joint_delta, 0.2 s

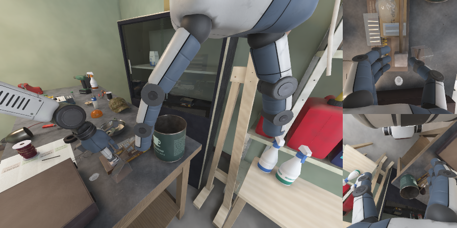R joints 140 20 114 104 138 111 -168, 315 -45 373, 0 0 -100, 0 100 0, 126, tips 0 -75 145, 23 74 147, 0 74 147, -23 74 147. L joints 160 32 12 117 -43 -26 69, 547 245 67, 24 -24 -94, -76 -65 -3, 40, tips 0 30 144, 23 -29 147, 0 -28 146, -23 -30 146. Torso joints 158. Camera 204 0 446, 88 0 -47, 0 -100 0

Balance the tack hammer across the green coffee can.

R503499501499502501501500 L497498500503494507507499t500501500i500501500m500499500r500501500 T499
